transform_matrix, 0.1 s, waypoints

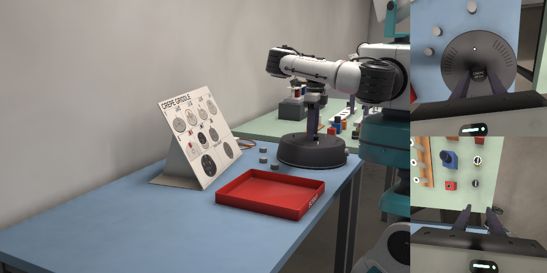R 354 -442 138, 0 0 -100, -99 -15 0, 45. L 390 -105 93, 0 0 -100, 24 -97 0, 49. Base. Camera -369 1374 502, 64 -73 -25, -75 -66 0
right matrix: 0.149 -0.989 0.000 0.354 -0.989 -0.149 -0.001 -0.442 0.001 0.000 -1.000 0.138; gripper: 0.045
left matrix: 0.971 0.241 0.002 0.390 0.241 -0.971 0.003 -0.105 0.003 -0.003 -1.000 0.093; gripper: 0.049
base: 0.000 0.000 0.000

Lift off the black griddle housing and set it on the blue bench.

right matrix: 0.153 -0.988 0.002 0.355 -0.988 -0.153 0.003 -0.442 -0.002 -0.002 -1.000 0.138
left matrix: 0.971 0.241 0.003 0.390 0.241 -0.971 0.003 -0.104 0.003 -0.002 -1.000 0.142; gripper: 0.039
base: 0.000 0.000 0.001
